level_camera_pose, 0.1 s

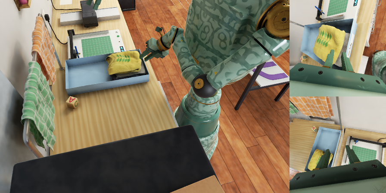R -245 492 982, -44 81 -38, -64 0 77, 50. L 3 704 853, -66 73 16, 75 63 18, 24. Base. Camera 795, 1 76 64, 100 -1 0
R439623496456581462436500577050 L501676463434573516575563518024 B500500500

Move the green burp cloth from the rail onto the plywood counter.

L502673463438577518578559519024
